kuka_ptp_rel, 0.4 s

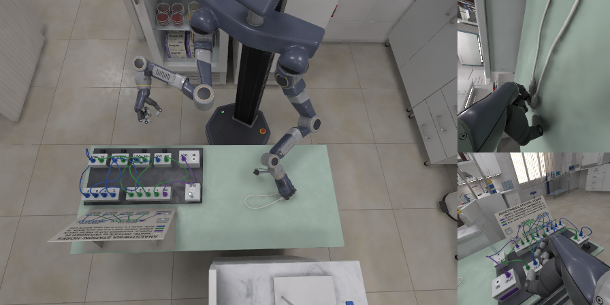R joints -25 81 85 110 -24 -115 -34, 504 -233 1001, 20 74 -64, 97 -26 0, 17, tips 17 25 107, 17 69 108, 6 44 74, -10 40 66, -21 39 60. L joints 76 41 -92 90 -11 -89 37, 426 470 741, -35 52 -78, -84 -55 1, 11, tips 18 -29 107, 18 -65 107, 7 -43 74, -10 -40 66, -21 -39 60. Torso joints 511. Base. Camera 831 268 1963, -33 -13 -93, -46 89 4

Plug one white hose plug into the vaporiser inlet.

R: PTP_REL {A1 -0.01, A2 -0.03, A3 0.04, A4 -0.04, A5 0.02, A6 0.06, A7 0.00}
R: GRIP(16.3)
L: PTP_REL {A1 3.49, A2 -1.67, A3 -3.25, A4 3.63, A5 -1.84, A6 -1.59, A7 0.17}
L: GRIP(11.3)
